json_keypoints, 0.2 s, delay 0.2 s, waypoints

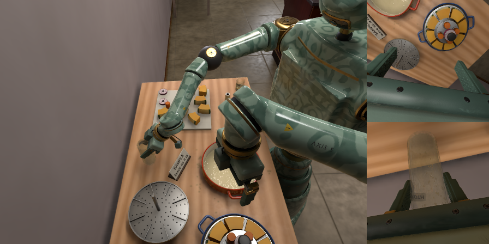R 694 -120 108, 60 -20 -77, 30 95 -1, 57. L 497 242 393, 0 0 -100, 0 100 0, 110. Base. Camera 648 454 867, -15 -65 -75, -95 30 -7
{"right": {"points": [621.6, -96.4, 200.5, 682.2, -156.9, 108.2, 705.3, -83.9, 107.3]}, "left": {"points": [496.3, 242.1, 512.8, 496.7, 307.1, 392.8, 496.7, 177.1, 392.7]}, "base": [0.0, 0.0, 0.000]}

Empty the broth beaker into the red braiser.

{"right": {"points": [620.3, -97.1, 181.3, 683.3, -152.4, 89.2, 703.2, -88.7, 88.7]}, "left": {"points": [496.1, 242.7, 513.3, 496.1, 307.7, 393.3, 496.2, 177.7, 393.3]}, "base": [-0.2, 0.0, -0.001]}
